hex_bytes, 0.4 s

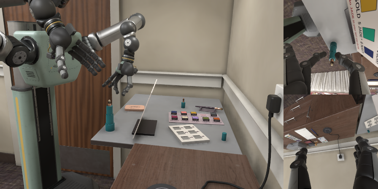R -180 107 708, 56 77 -30, 47 1 88, 126, tips 0 -75 145, 23 74 147, 0 74 147, -23 74 147. L -100 270 1106, -22 96 -17, 78 7 -62, 22, tips 0 21 145, 23 -99 132, 0 -19 146, -23 -99 133. Base. Camera 440, 0 25 97, 100 -1 0

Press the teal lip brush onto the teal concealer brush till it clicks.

800800800800800800000800800800800800800800800800800800800C4966976780C89980CD2E8008008008007FB7F1800800800800800800800800800
